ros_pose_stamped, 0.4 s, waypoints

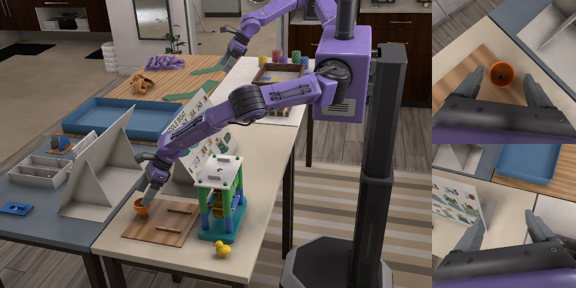R 549 -196 324, 52 25 -82, 44 -90 0, 80. L 656 474 96, 47 34 -81, 58 -81 0, 77. Base. Camera -4 1512 963, 30 -81 -50, -95 -30 -7
right_pose: {position: {x: 0.5490, y: -0.1957, z: 0.3237}, orientation: {x: -0.929, y: -0.213, z: -0.294, w: 0.067}}
right_gripper: {position: 0.0798}
left_pose: {position: {x: 0.6556, y: 0.4744, z: 0.0963}, orientation: {x: -0.906, y: -0.291, z: -0.293, w: 0.095}}
left_gripper: {position: 0.0774}
base: {forward: 0.0000, left: 0.0000, turn_left: 0.000}

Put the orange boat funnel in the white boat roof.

right_pose: {position: {x: 0.5492, y: -0.1953, z: 0.3236}, orientation: {x: -0.929, y: -0.213, z: -0.294, w: 0.067}}
left_pose: {position: {x: 0.6636, y: 0.4839, z: 0.0642}, orientation: {x: -0.906, y: -0.291, z: -0.293, w: 0.095}}
base: {forward: -0.0001, left: 0.0000, turn_left: 0.000}
